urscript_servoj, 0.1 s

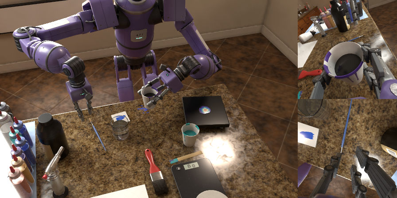R joints 53 91 -29 116 -88 90 27, 467 -342 114, 0 0 -100, 24 -97 0, 32. L joints 44 35 -16 123 -105 69 -31, 489 -53 140, 18 -87 -47, -98 -14 -11, 63. Torso joints 480. Camera 1457 -260 1042, -72 16 -67, 24 97 -3
servoj([0.9174, 1.5817, -0.5008, 2.0328, -1.5391, 1.5678, 0.4742]) # right
rq_move(192) # right
servoj([0.7613, 0.6132, -0.2713, 2.1465, -1.8250, 1.2016, -0.5497]) # left
rq_move(130) # left
set_torso([0.480])

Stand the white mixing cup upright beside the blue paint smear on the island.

servoj([0.9171, 1.5812, -0.5016, 2.0330, -1.5405, 1.5678, 0.4744]) # right
servoj([0.7052, 0.6205, -0.2614, 2.1486, -1.8020, 1.1905, -0.6065]) # left
rq_move(133) # left
